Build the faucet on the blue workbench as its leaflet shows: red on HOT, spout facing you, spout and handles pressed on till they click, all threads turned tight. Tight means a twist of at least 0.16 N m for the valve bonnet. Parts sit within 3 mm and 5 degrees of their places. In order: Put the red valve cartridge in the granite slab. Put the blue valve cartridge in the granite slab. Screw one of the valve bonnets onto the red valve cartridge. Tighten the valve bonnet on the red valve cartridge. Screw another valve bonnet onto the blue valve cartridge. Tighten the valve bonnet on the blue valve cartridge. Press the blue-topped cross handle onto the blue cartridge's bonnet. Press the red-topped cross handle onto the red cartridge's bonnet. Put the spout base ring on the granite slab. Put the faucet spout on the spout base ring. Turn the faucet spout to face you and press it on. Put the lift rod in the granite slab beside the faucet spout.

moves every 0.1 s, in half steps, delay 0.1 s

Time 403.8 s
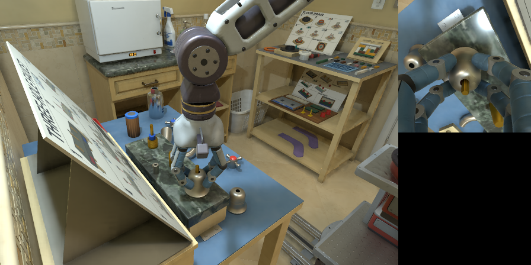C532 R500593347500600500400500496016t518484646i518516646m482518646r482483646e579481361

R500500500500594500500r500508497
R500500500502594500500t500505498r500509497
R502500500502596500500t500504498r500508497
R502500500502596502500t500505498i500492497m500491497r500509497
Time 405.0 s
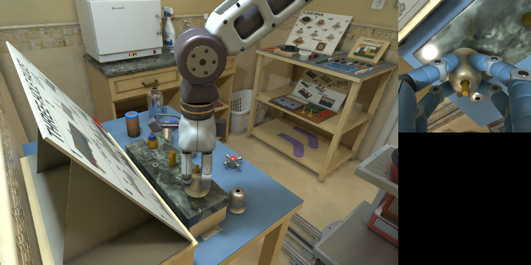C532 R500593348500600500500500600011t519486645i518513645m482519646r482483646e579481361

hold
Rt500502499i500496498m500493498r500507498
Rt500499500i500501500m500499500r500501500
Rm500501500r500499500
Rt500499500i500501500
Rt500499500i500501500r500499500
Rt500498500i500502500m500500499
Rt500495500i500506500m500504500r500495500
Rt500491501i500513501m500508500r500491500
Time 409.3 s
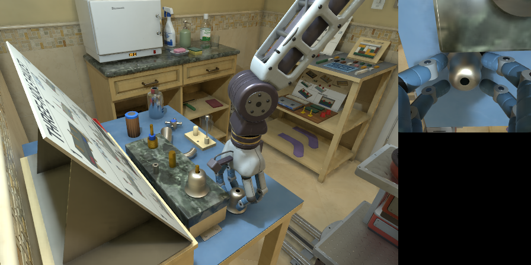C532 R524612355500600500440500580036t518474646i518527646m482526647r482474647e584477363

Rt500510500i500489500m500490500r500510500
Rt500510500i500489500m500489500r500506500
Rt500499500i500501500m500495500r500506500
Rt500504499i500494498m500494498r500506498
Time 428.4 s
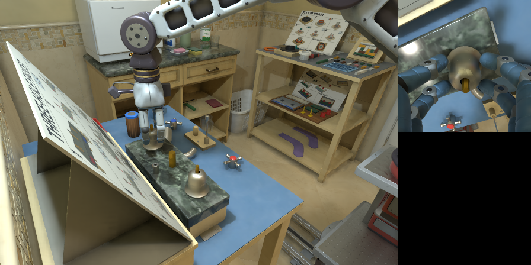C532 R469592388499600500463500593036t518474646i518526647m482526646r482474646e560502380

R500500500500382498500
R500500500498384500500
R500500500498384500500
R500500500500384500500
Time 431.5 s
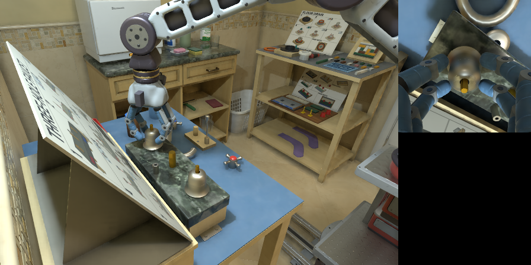C532 R469593388500600500596500473033t518476646i518525647m482525646r482476646e559503380

Rt500501500i500498500m500498500r500502500
R500500500500504500500t500504499i500494498m500494498r500506498
R500500500500504500500t500506498i500492497m500492497r500508497
R500500500500504500500t500505499i500494499m500495499r500505499
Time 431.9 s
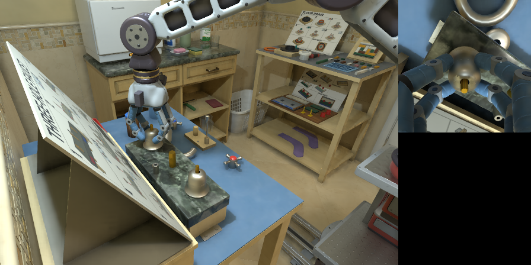C532 R469593388500600500596500471021t518481646i518518646m482518646r482482646e559503380

R500500500500510500500t500504499i500494498m500495499r500505499
R500498500500548500500t500505498i500493497m500494498r500506498
R500500500500590500500i500492497m500493498r500507498
R500500500500612500500
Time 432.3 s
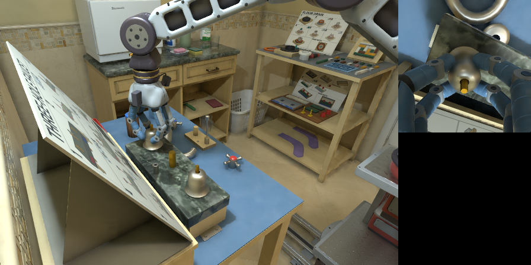C532 R469593388500600500586500450019t518482646i518517646m482516646r482483646e559503380

R500498500500616500500t500506498i500492497m500493497r500508497
R500498500500616500500t500507498i500490497m500491497r500509497
R500498500500618500500t500508497i500489496m500490496r500511496
R500498500500618500500
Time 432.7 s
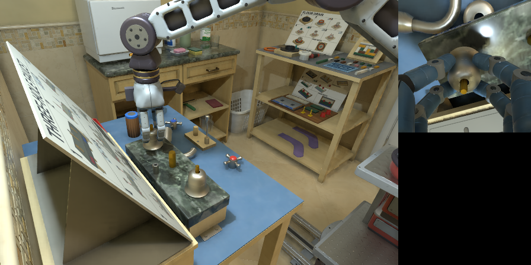C532 R469593388500600500522500402018t519483646i518516646m482516645r482484646e559503380

R500498500500616500500
R500498498502616500500
R502498498502618500500
R502498498500618500500
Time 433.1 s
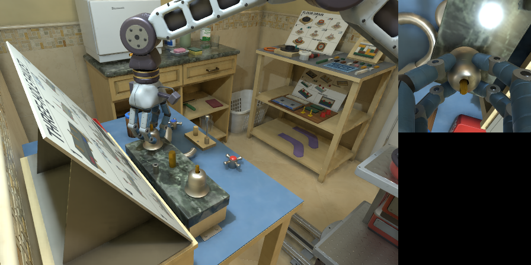C532 R469593388500600500442500418017t519483646i518516646m482516645r482484646e559503380

R500498500500616500500
R500498500500616500500
R500498498500616500500
R502498498500618500500
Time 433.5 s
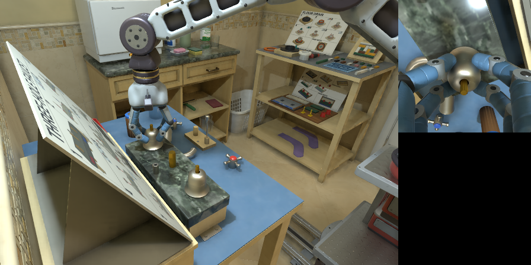C532 R469593388500600500401500488017t519483646i518516646m482516645r482484646e559503380

R500498498500618500500
R500498498500616500500
R500498498502616500500
R500498498502616500500
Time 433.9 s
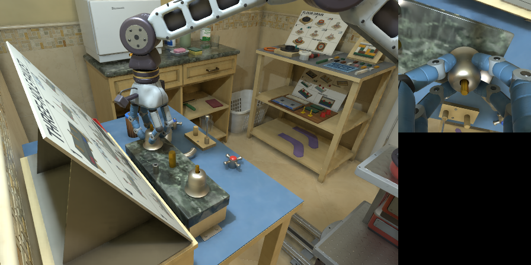C532 R469593388500600500424501565017t519484646i518516646m482516645r482484646e559503381

R500498498500618502500
R500498498500618502500
R500498498500616500500
R500498498502616500500
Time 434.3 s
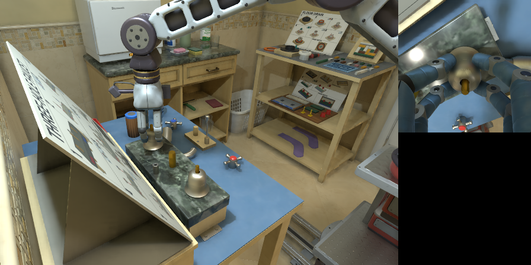C532 R469593388500600500497500600017t519484645i518516646m482516645r482484646e559503381

R500496498502618500500
R500496498500618500500
R500498500500616500500
R500496500500616500500
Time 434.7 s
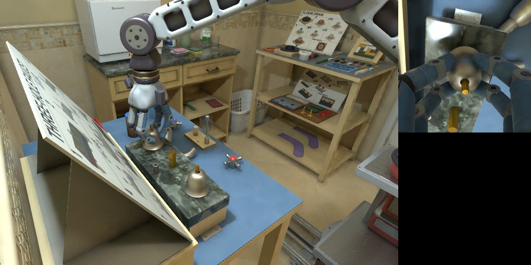C532 R469593388500600500572500569017t519484645i518517646m482516645r482484646e559503380

R500496498502610500500
R500496498502572500500
R500496500500528500500
hold
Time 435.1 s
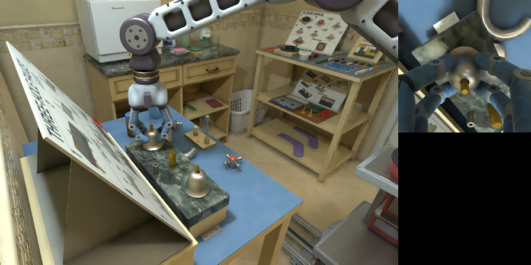C532 R469593388500600500599500514017t519484645i518517646m482516645r482484646e559503380

Rt499503499i501493498m501494498r501506498
Ri501493498m501494498r501506498
Ri501493497m501494498r501506497
Ri501493497m501494498r501507497
R500494500
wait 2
Ri501494498m501495498r501506498
R500494500500498500500t500501499i500498499m500498499r500502499
R500494500500496500500t500499500i500501500m500501500r500499500
hold
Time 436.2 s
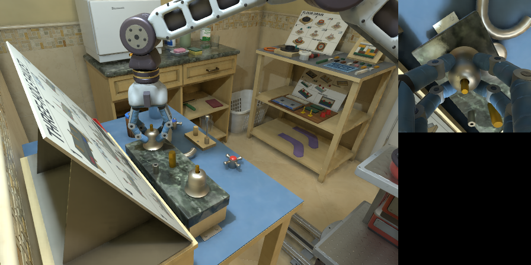C532 R469593388500600500599500515019t518483646i518517646m482517646r482483646e559503381

R500498500500496500500t500499500m500501500r500499500
R500500500500488500500t500499500i500501500m500501500
R500500500500454500500t500497500i500503500m500503500r500497500
R502500500500420500500t500494500i500506500m500507500r500494500
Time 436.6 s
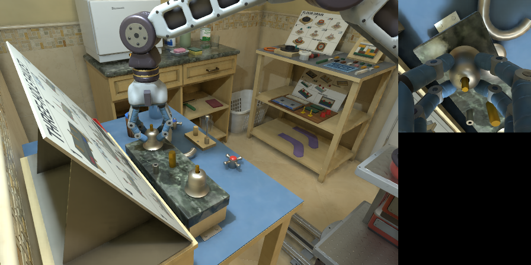C532 R469592388500600500598500519022t518481646i518519646m482519646r482482646e559503380

R502502500500400500500t500494500i500506500m500508500r500494500
R500502500500396500500r500495500
R500500500500394500500m500502500
R500500500498396500500
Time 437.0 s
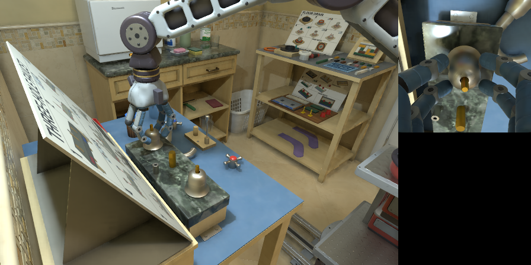C532 R469592388500600500567500574035t518475646i518525646m482526646r482476646e560502380

R500500500498396500500
R500500500500396500500
R500500500500396500500t500500501m500499501
R500500500500396500500
